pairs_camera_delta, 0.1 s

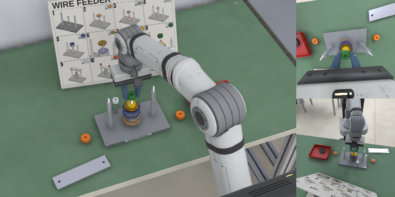R -51 -13 1460, -2 65 76, -94 25 -23, 29. Camera 2099, 2 -65 -76

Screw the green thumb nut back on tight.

position x=+0 y=+2 z=+1 grip=-29
